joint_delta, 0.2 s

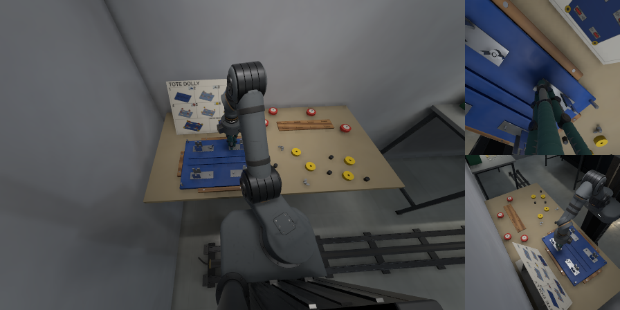R joints -25 14 35 110 -10 41 -83, 549 133 38, 0 0 -100, 99 -12 0, 17. Torso joints 731. Base. Camera 11 164 733, 56 -4 -83, -6 -100 0

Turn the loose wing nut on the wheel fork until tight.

R464549505489492509752484 B500500500
